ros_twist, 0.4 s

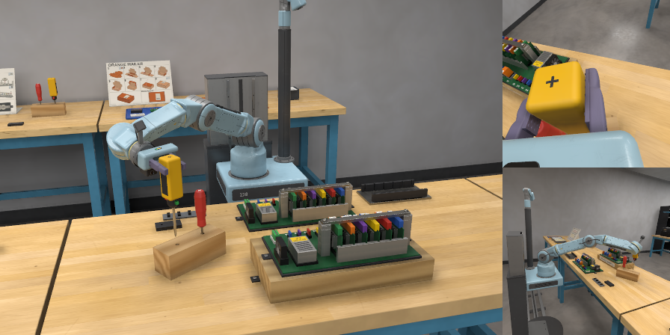R 759 -356 284, 85 50 -18, 51 -86 -2, 41. Base. Camera 1910 -394 686, -92 20 -33, 22 98 -2

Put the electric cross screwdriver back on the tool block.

twist: {linear: {x: 0.010, y: -0.006, z: -0.029}, angular: {x: 0.02, y: 0.00, z: -0.04}}
gripper: {position: 0.032}
cmd_vel: {linear: {x: 0.000, y: 0.000}, angular: {z: 0.000}}
